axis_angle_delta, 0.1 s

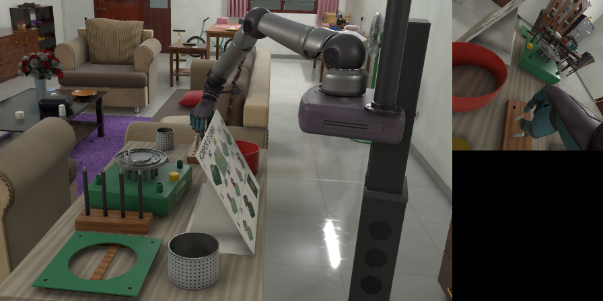R 559 -252 95, 0 0 -100, 18 98 0, 5, tips 15 32 124, 16 62 125, 6 43 74, -10 40 66, -21 39 60. Base. Camera -37 1343 666, 29 -89 -35, -95 -31 3

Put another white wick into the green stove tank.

position: 0.1 0.3 -1.3; gripper: 0.0; thumb: 0.0 0.4 0.0; index: 0.0 -0.4 0.0; middle: 0.0 0.0 0.0; ring: 0.0 0.0 0.0; little: 0.0 0.0 0.0
base: 0.0 0.0 0.0
